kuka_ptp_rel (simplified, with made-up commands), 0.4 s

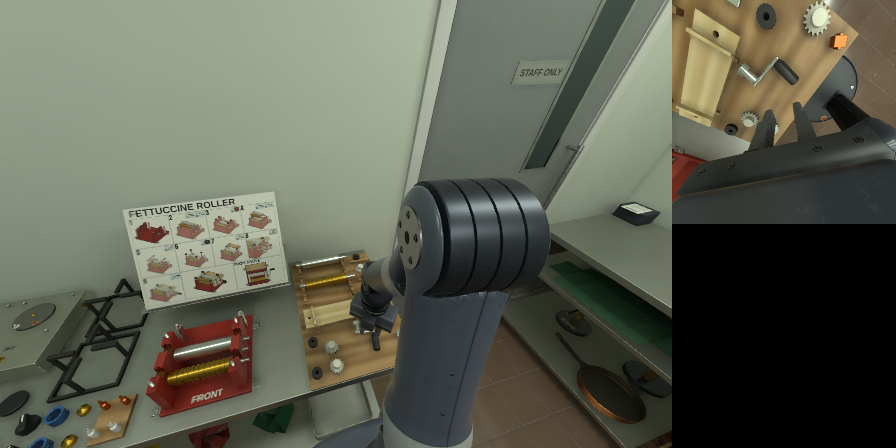R joints 10 21 119 1 41 31, 351 -49 115, 0 2 -100, -67 -74 -1, 28. Torso joints 568. Base. Camera 25 132 749, 78 -20 -59, -25 -97 0

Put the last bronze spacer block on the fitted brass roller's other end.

PTP_REL {A1 17.88, A2 6.00, A3 -0.28, A4 -0.32, A5 -6.22, A6 -5.88}
